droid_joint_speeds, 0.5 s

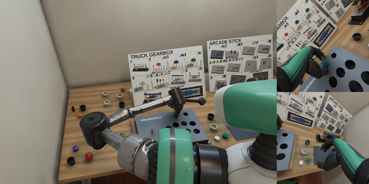R joints 118 40 -96 131 -109 94 -78, 413 -69 177, 0 0 -100, 98 -22 0, 43, tips 15 18 124, 24 76 125, 6 76 125, -10 40 67, -22 39 60. L joints 72 60 -70 127 43 -76 63, 486 156 73, 4 0 -100, -100 6 -4, 38, tips 15 -21 124, 24 -74 125, 6 -74 125, -10 -41 60, -22 -40 54. Torso joints 239. Base. Camera -248 245 789, 77 10 -63, 11 -99 -2

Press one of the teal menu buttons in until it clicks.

[0.00, 0.00, 0.00, 0.00, 0.00, 0.00, 0.00, 0.55, 0.000, 0.000, 0.000, 0.000, 0.000, 0.000, 0.000, 0.000, 0.000, 0.000, 0.000, 0.000, 0.000, 0.000, 0.000, 0.00, 0.02, 0.01, 0.02, -0.03, 0.02, 0.01, 0.63, 0.000, 0.000, 0.000, 0.000, 0.002, 0.000, -0.001, 0.004, 0.000, 0.000, 0.001, 0.005, -0.001, 0.000, 0.002, 0.000, 0.000, 0.000, 0.000]
